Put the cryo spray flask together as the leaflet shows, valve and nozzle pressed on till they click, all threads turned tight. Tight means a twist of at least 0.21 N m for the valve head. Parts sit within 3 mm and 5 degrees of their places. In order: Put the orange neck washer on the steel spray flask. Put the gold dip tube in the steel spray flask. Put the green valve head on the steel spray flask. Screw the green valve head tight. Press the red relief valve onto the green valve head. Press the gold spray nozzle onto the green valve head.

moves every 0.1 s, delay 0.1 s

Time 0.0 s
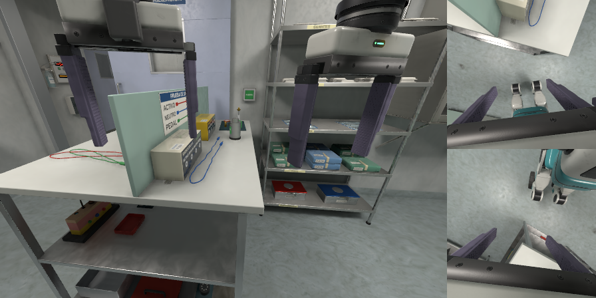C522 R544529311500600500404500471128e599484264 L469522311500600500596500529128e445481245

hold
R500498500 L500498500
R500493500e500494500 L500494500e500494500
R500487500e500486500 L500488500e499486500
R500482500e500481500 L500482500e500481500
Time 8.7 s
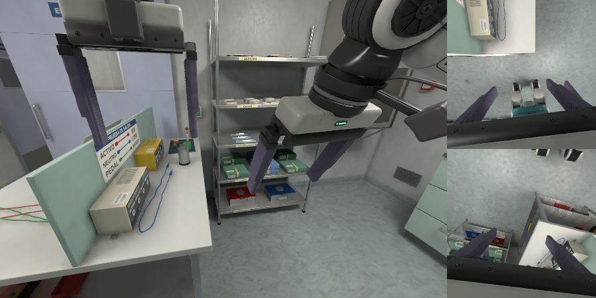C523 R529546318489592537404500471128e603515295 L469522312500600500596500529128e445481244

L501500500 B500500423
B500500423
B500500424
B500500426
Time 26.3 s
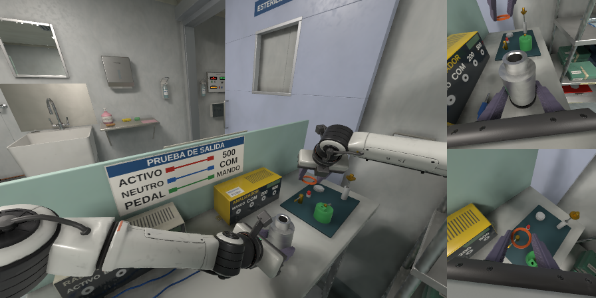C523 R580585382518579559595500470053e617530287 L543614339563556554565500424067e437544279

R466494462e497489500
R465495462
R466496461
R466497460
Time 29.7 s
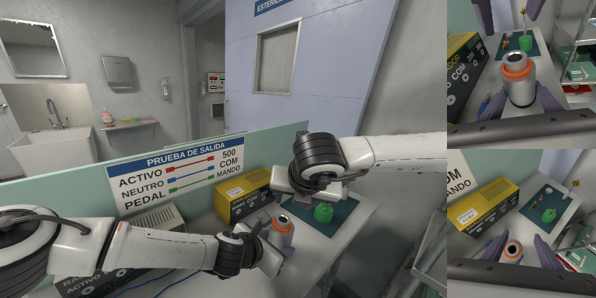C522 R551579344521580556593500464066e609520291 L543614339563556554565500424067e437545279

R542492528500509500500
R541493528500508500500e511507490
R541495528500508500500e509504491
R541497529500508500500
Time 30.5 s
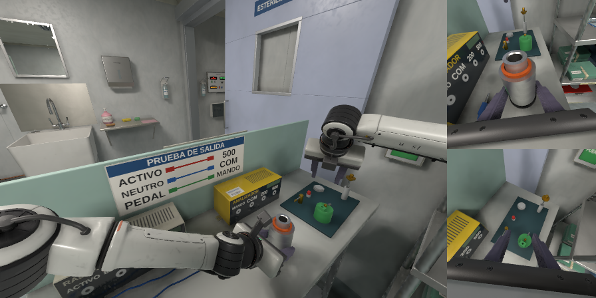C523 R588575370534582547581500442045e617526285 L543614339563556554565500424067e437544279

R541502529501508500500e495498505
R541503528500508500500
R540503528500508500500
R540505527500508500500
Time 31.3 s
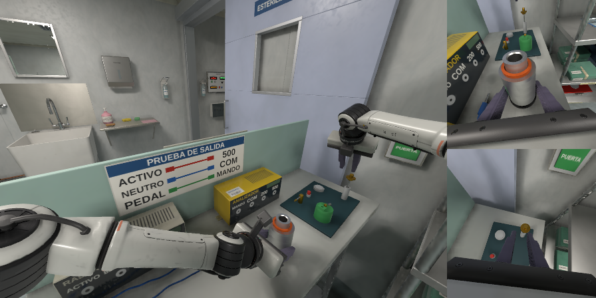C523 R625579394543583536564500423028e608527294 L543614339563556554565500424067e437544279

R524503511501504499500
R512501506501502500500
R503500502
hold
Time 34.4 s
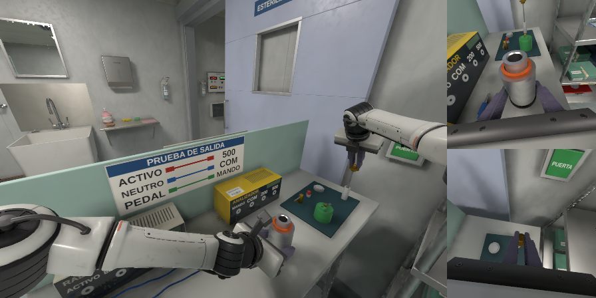C523 R634576398546583533559500419013e599528301 L543614339563556554565500424067e437544279

R481473488500496500500e514482485
R470479480500494500500
R463483475500493500500
R459486474500492500500
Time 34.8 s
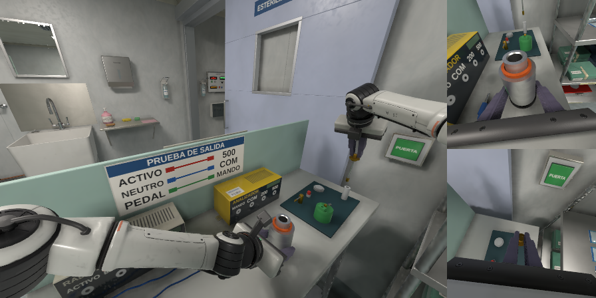C523 R628565395545582535562500422013e604522296 L543614339563556554565499424067e437544279

R458488474499492500500
R459488474499493501500
R458488474499493501500
R458489474499492501500
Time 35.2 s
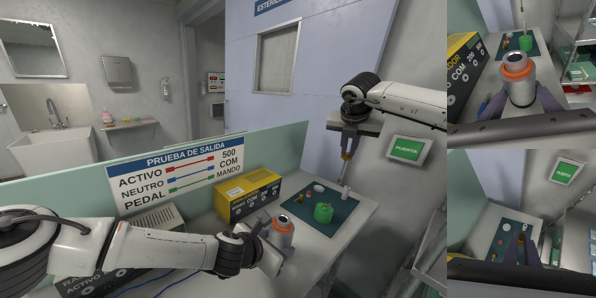C523 R608557382540582541572500431013e612520288 L543614339563556554565500424067e437545279

R458491474499492501500e503494493
R457491474499492500500e500492495
R457492474499492500500e498492498
R457493473499492501500
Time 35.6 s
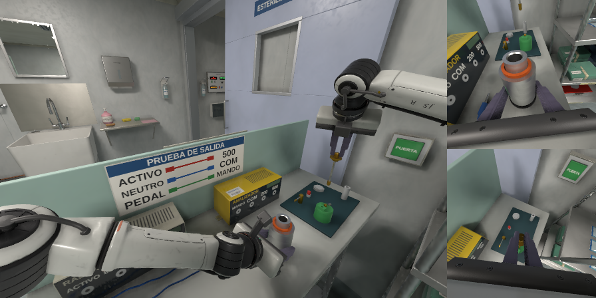C522 R590553370535582546580499440013e614518285 L543614339563556554565500424067e437544279

R456494473499492501500
R456496473500492500500
R457497473500492500500
R457499473499492501500e489487503
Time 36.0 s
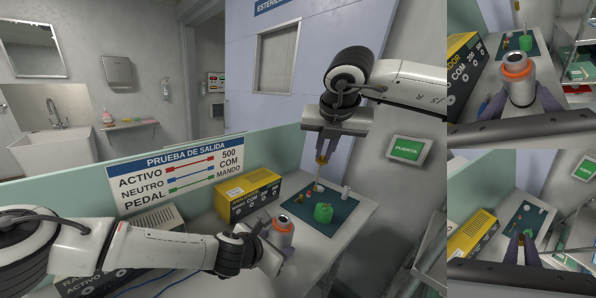C522 R573550360529582549586499449013e612515285 L543614339563556554565500424067e437545279

R456501472499492501500e487486504
R458503472499493500500e486487505
R462506475499493500500e486489506
R468508479499494501500e488492506
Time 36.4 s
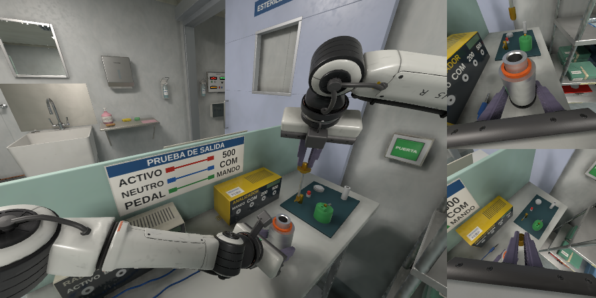C523 R552550346523582552592499461013e606509287 L543614339563556554565500424067e437545279

R480512487499496501500e493498505
R490514494e497501503
R497510498
hold
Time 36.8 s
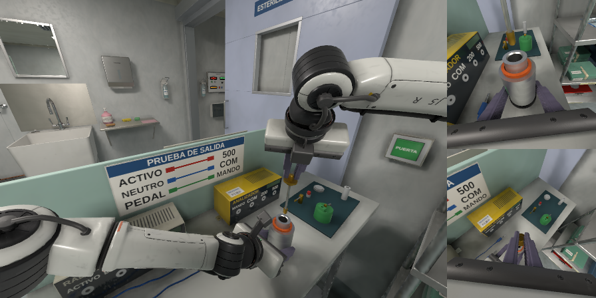C522 R543554339519583553594499467013e603507289 L543614339563556554565500424067e437545279

hold
hold
R500507500
R500514500
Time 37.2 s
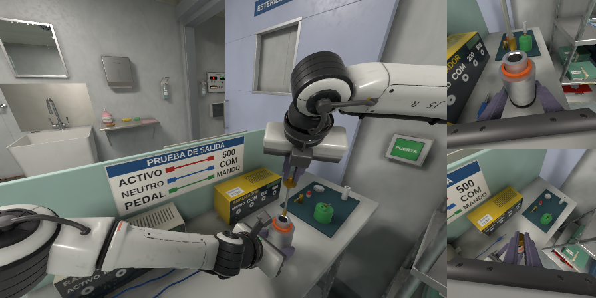C523 R542556339519583553594499467013e603507289 L543614339563556554565500424067e437544279

R500518500
R500520500
R500525500
R500531500
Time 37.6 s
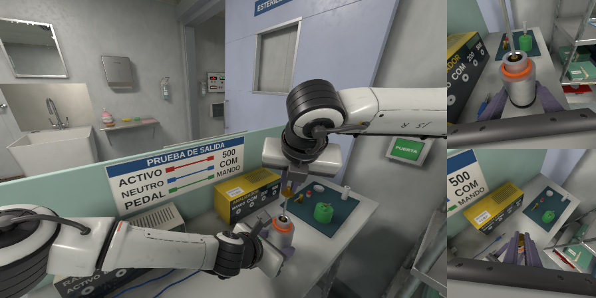C523 R542565339519583553594499467013e603510291 L543614339563556554565500424067e437544279

R500533500
R500531499500499500500e501509505
R500525499e500506503
R500517500
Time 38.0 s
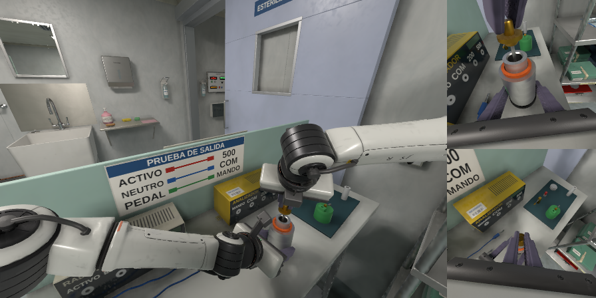C523 R542578339519583553595499468013e603515293 L543615339563556554565499424067e437545279

R500513500
R500511499500500500515
R500506499
hold
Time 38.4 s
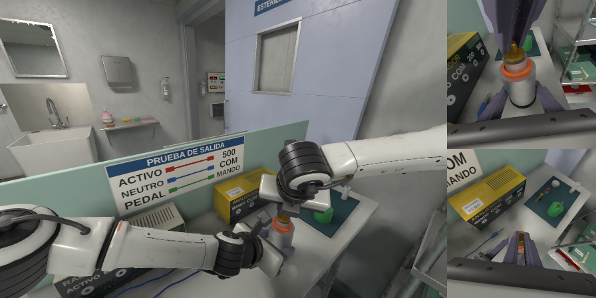C523 R542585339519583553595499468013e603517295 L543614339563556554565500424067e437544279

hold
hold
R500500500
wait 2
R500488500
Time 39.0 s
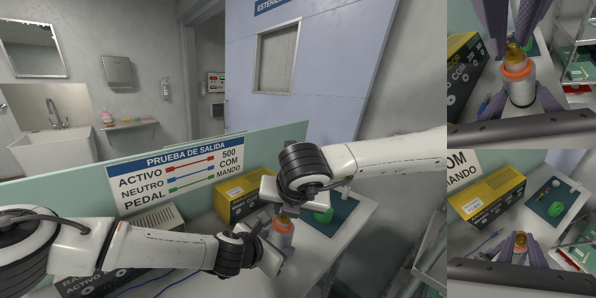C523 R542585339519583553595499468028e603517295 L543614339563556554565500424067e437544279

R502477502499500500500
R511477509496501502500
R522483516493501503500
R530495521491501503500
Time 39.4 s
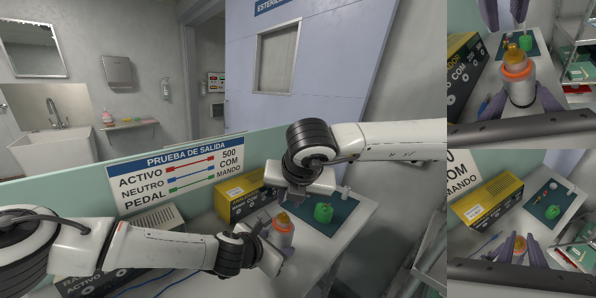C522 R546577342518585549594500467028e606517292 L543614339563556554565500424067e437545279

R534506524489502504540e517513490
R536514523489502504540e515513491
R536518521489501504540e512515494
R536520519489501504540e508514497
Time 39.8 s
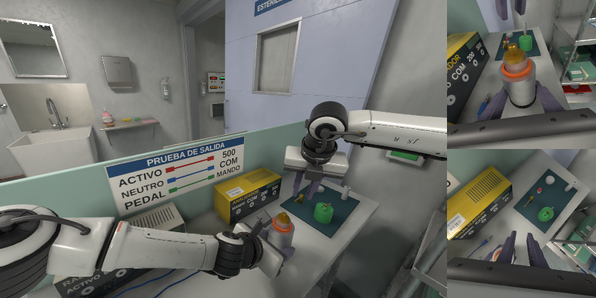C523 R561580352513593534594500465036e613522288 L543614339563556554565500424067e437545279

R537521519489501504527e504510499
R537520518489501504500e501509502
R537519517490502504500e497507506
R536518517490502504500e493504509
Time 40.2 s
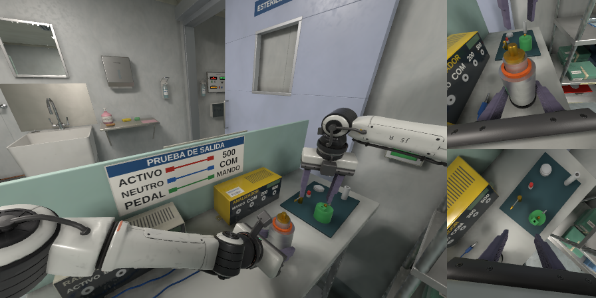C523 R577590361507599516593500463068e615527288 L543614339563556554565500424067e437545279

R535516516490501504500
R529513513492501504500
R521509510495501502500
R511504506498500501500
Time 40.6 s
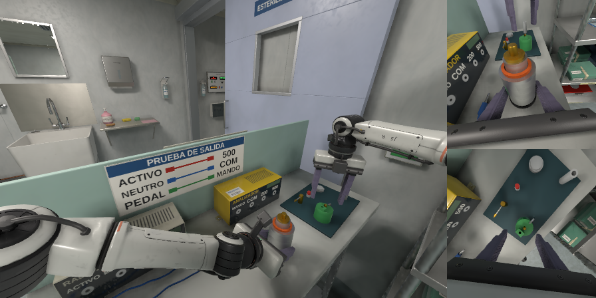C523 R591597367500600501592500462074e611530293 L543614339563556554565500424067e437545279

R503501502500500500500
hold
hold
R501508501500500499500
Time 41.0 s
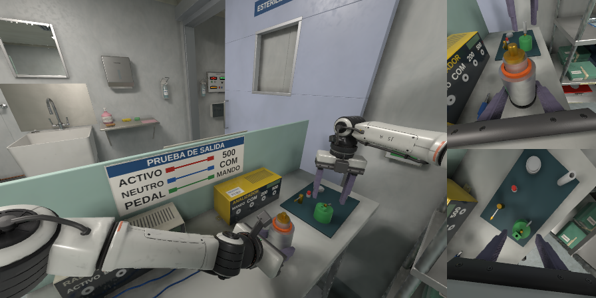C523 R593597368500600500592500462074e609530295 L543614339563556554565500424067e437545279

R501517502
R501520502
R500520501
R500519500
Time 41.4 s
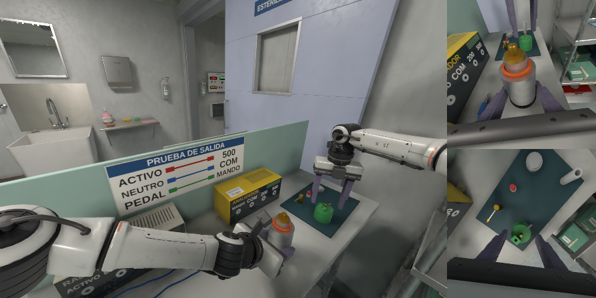C523 R593603369500600500592500462074e609532295 L543614339563556554565500424067e437545279

R500519500
R500519500
R500517500
R500510499
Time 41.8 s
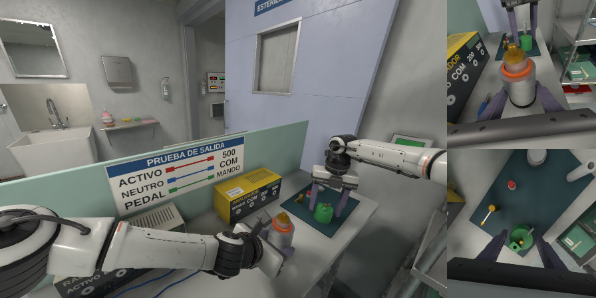C523 R593613369500600500592500462074e609536296 L543614339563556554565500424067e437545279

hold
hold
R500499500500500500477
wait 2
R500500500
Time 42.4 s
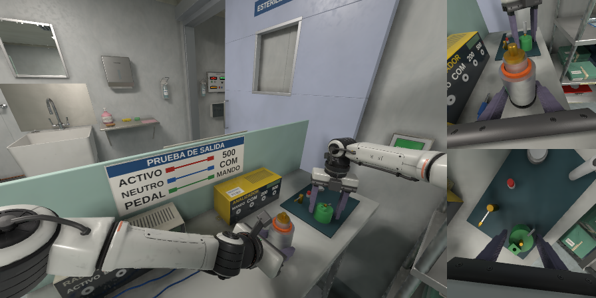C523 R593615369500600500592500462074e609536296 L543614339563556554565500424067e437545279

hold
hold
hold
hold
R500487500500499500500
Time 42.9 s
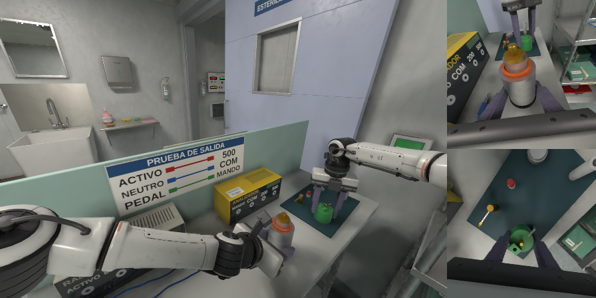C523 R593615369500600500592500462055e609536296 L543614339563556554565500424067e437545279

R498475499500496500500
R494471496500488500500
R490473494500479500500
R488477493500474500500e501488497
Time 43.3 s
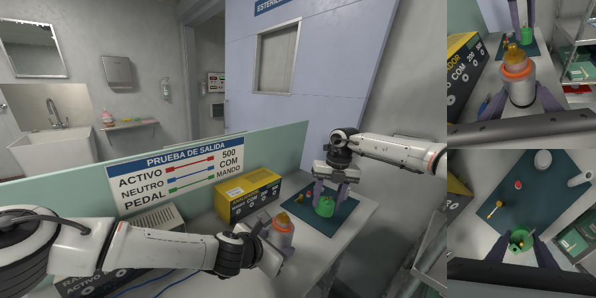C523 R591605368501600500597500474055e609534295 L543614339563556554565500424067e437545279

R487481492500472500500e501489497
R486483492499471500500e501494497
R486483491499471500500
R485483491500471500500
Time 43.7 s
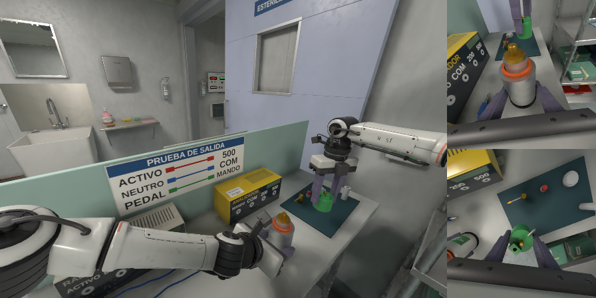C523 R586597364501600500598499518055e610530293 L543615339563556554565500424067e437545279

R486483491500470500500
R486484491499470500500
R485484491499471500500
R485485491499471500500
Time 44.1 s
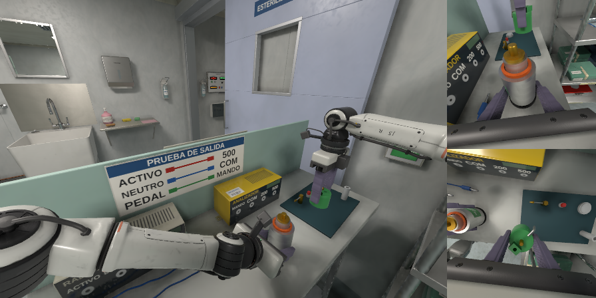C523 R579589360501600500580499560055e611528292 L543615339563556554565500424067e437545279

R484485491500471500500
R484485490500471500500
R484485490499471500500e498492498
R484486490499471500500
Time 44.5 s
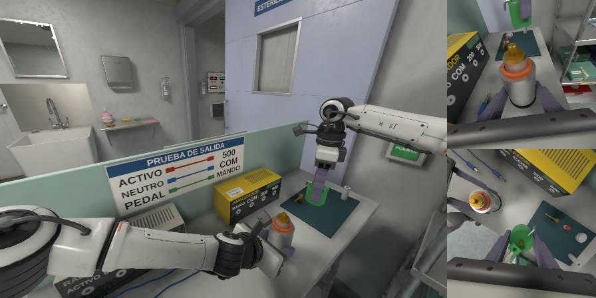C523 R573583357501600501550499587055e611527292 L543615339563556554565500424067e437545279

R483487490499471500500
R483489490499471500500
R483489489500471501500
R482490489500470501500
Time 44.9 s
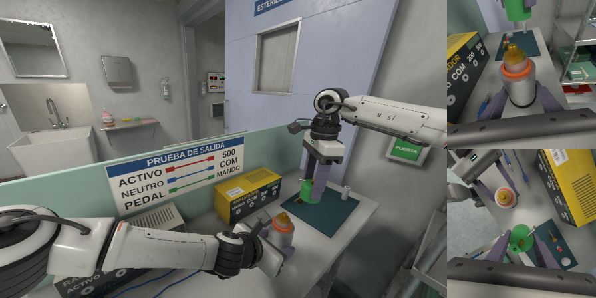C523 R565577352501600500501500600055e609524293 L543614339563556554565500424067e437545279

R482491488499470500500
R481492488499471500500
R481494489500471500500e495494502
R481495488500471500500e495494502
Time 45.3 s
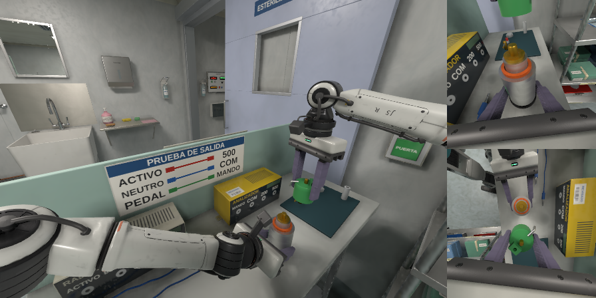C523 R557573346501600500456500590055e608523293 L543614339563556554565500424067e437545279

R480496488499471500500e494496503
R480499488499471500500
R481501488500471500500
R482502489500473500500
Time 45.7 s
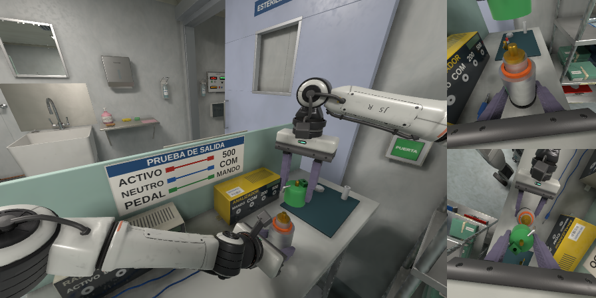C523 R548572341501600500421501561055e605521295 L543614339563556554565500424067e437545279

R484504490499476501500
R489510493499484501500
R494513496500491500500
R498508498
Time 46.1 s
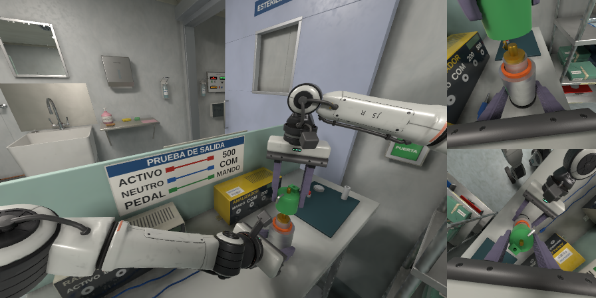C523 R542575337500600500407500536055e603522297 L543614339563556554565500424067e437544279

R499502499500499500500
hold
hold
R500508501
R500517501
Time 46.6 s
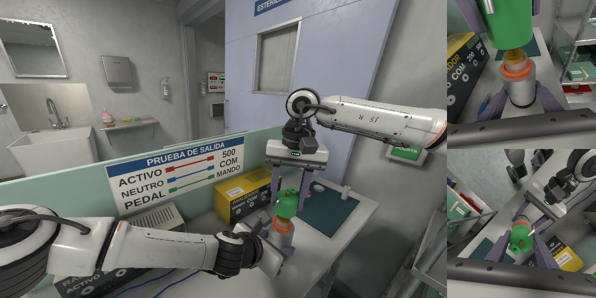C523 R541577337501600500405501532055e603523297 L543614339563556554565500424067e437544279

R501518501
R501515500e502501499
R500512499e502501499
R500509500
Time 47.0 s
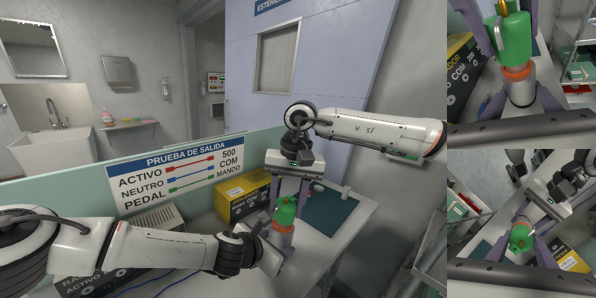C523 R542585337501600500405501532055e604525297 L543614339563556554565500424067e437544279

R500506500
hold
hold
R500500500500502499500
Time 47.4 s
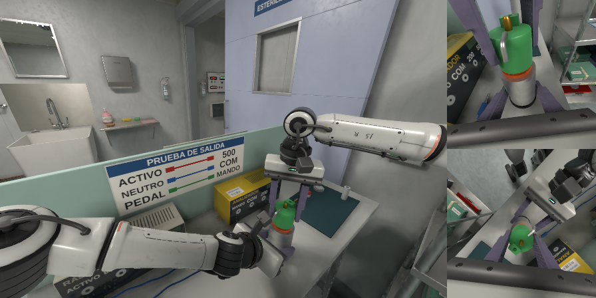C522 R542587337500600500405500532055e605526297 L543614339563556554565499424067e437545279

R500500500500505500500
R500500500500508500500
R500500500501510499500
R500500500501514499500
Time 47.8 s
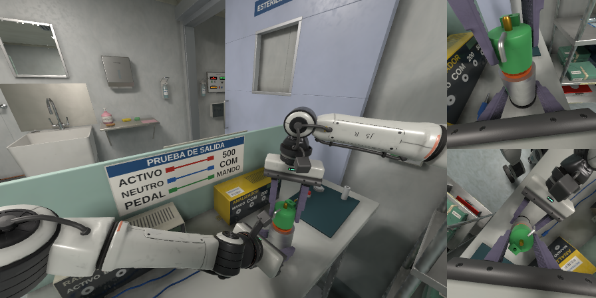C523 R542587337500600500407500537055e605526297 L543614339563556554565499424067e437545279

R500500500500519500500
R500500500500526500500
R500500500501534500500
R500500500501541500500e499495499
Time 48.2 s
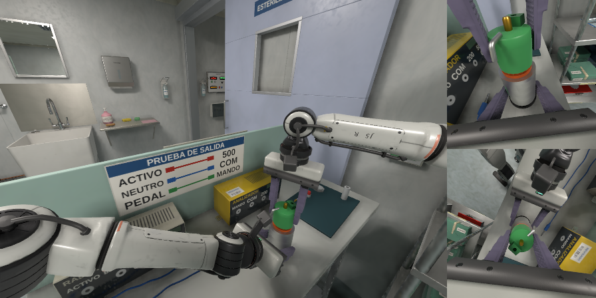C523 R542587337500600500420500560055e604526297 L543614339563556554565499424067e437545279

R500500500500546500500
R500500500501549500500
R500500500501550500500e499495499
R500500500501549500500
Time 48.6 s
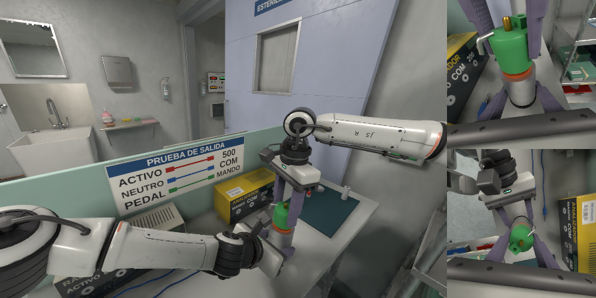C523 R542587337500600500482500598055e604524297 L543614339563556554565500424067e437545279

R500500500501549500500
R500500500501549500500e499495499
R500500500501550499500
R500500500501550499500
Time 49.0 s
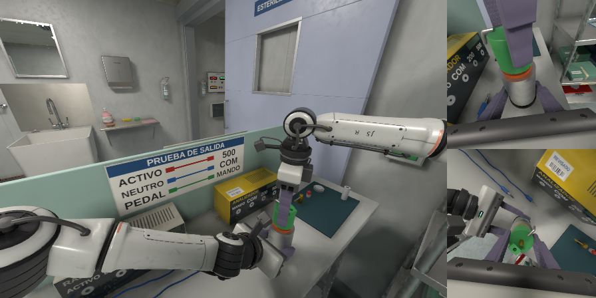C523 R542587337500600500546500589055e604522296 L543614339563556554565500424067e437545279

R501500500501549500500
R501500500501549500500e499494498
R500500500501549499500
R500500500501549499500
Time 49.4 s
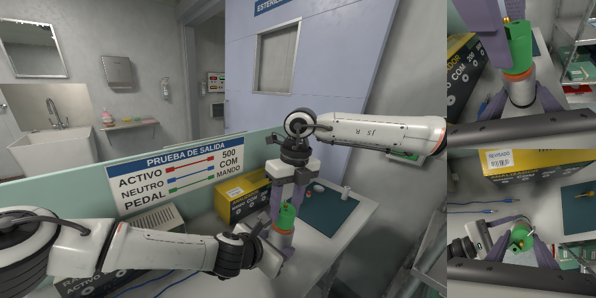C523 R542588337500600500595500532055e604521295 L543615339563556554565500424067e437545279

R500500500501549499500
R500500499501550499500e498493498
R500500499500550499500
R500500500500549500500
